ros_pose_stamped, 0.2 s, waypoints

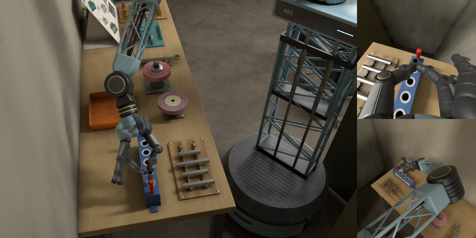R 824 -115 982, 29 69 -67, 93 -37 2, 0, tips 0 -12 172, 30 94 176, 0 8 174, -30 103 173. Camera 1246 429 1884, -51 -49 -71, -68 73 -1
pose: {position: {x: 0.8235, y: -0.1146, z: 0.9823}, orientation: {x: -0.755, y: -0.514, z: -0.342, w: 0.221}}
gripper: {position: 0.0000}
thumb: {thumb_x: 0.0000, thumb_y: -0.0121, thumb_z: 0.1722}
index: {index_x: 0.0303, index_y: 0.0944, index_z: 0.1758}
middle: {middle_x: 0.0000, middle_y: 0.0080, middle_z: 0.1744}
ring: {ring_x: -0.0303, ring_y: 0.1029, ring_z: 0.1734}

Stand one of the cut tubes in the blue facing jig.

pose: {position: {x: 0.8245, y: -0.1060, z: 0.9834}, orientation: {x: -0.754, y: -0.515, z: -0.342, w: 0.224}}
thumb: {thumb_x: 0.0000, thumb_y: 0.0030, thumb_z: 0.1650}
index: {index_x: 0.0303, index_y: 0.0945, index_z: 0.1758}
middle: {middle_x: 0.0000, middle_y: -0.0175, middle_z: 0.1607}
ring: {ring_x: -0.0303, ring_y: 0.1079, ring_z: 0.1696}
